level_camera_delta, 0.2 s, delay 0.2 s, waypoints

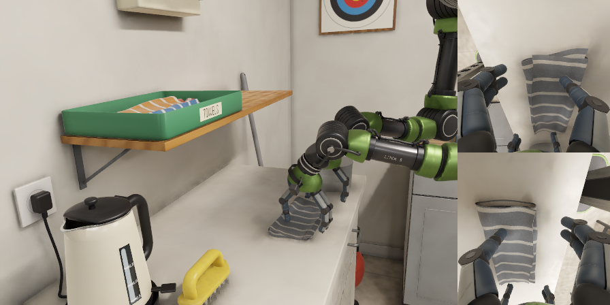R 273 436 1059, 1 100 0, 94 -1 -34, 87, tips 0 -53 146, 12 51 147, -12 52 147. L 177 437 890, 1 100 -1, -81 1 58, 85, tips 0 51 145, 12 -50 146, -12 -51 146. Base. Camera 482, -1 26 96, 100 5 0

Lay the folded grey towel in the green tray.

R499500500501501501466t500518500i500481500m500481500 L502500502500500500464t500481500i500520500m500519500 B500500500
